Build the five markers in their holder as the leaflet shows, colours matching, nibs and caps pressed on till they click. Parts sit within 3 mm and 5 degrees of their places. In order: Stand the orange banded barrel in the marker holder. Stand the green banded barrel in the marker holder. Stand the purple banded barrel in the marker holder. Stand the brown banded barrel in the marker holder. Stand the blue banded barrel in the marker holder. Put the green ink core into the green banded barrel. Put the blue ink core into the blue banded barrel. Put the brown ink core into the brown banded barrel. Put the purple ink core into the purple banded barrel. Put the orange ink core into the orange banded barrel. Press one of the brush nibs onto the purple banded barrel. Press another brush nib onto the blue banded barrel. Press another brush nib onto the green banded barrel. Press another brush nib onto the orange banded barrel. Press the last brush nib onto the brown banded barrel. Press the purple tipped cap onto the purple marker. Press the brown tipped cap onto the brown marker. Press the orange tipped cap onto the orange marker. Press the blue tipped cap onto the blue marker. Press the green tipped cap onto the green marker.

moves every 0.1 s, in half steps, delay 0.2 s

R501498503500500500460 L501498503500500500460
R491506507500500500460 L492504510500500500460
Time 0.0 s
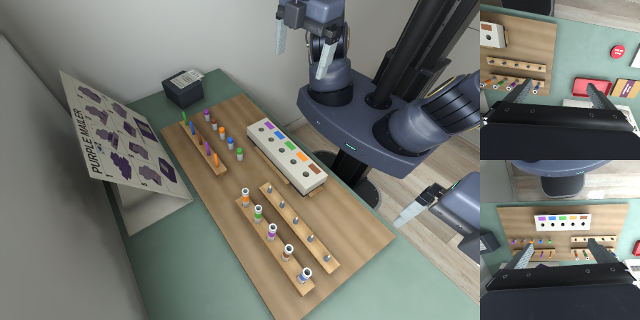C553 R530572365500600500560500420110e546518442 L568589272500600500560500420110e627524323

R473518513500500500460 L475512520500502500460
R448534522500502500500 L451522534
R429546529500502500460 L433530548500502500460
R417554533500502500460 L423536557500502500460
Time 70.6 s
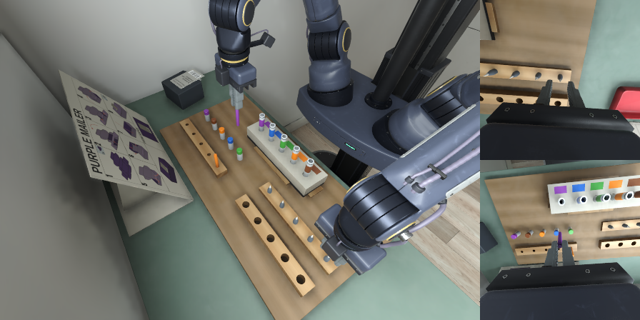C553 R498604374499600499555500416008e534523437 L546635284500600500555500416030e606534314

R561496530
R534508516
R515506506
hold
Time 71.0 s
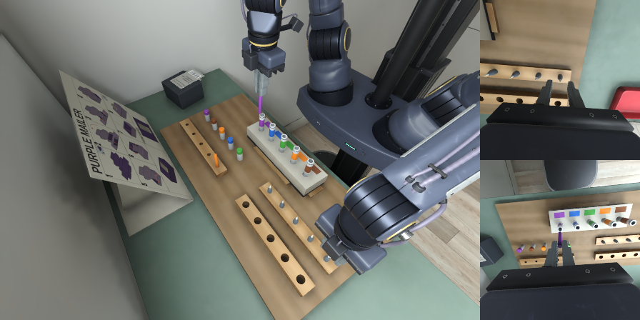C553 R512602381500600500555500416008e543519449 L546635284500600500555500416030e606534314

hold
R501502503
R501508503
R501516503
R502526501
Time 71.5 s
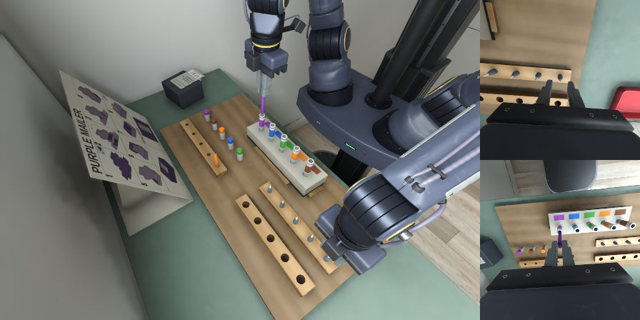C553 R513602381500600500555500416008e544519450 L546635284500600500555500416030e606534314

R502542501
R502556501
R501560503
R501554503
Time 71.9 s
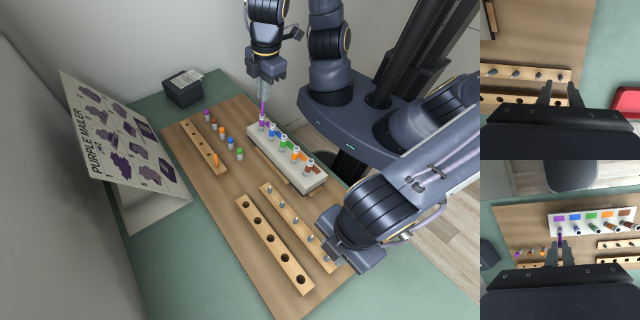C553 R513608381500600500555500416008e542519448 L546635284500600500555500416030e606534314

R501540503
R502526501
R502512501
hold
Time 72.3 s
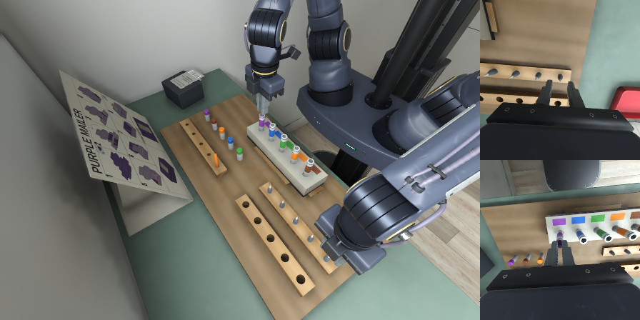C553 R513620381500600500555500416008e539520444 L546635284500600500555500416030e606534314

hold
hold
R501498503500500500518
hold
hold
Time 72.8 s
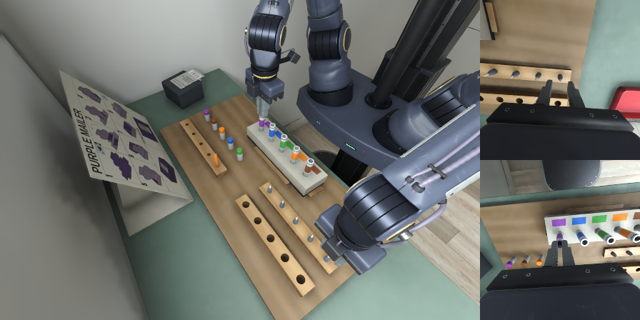C553 R514621381500600500555500416008e539521443 L546635284500600500555500416030e606534314

hold
hold
hold
R494490493
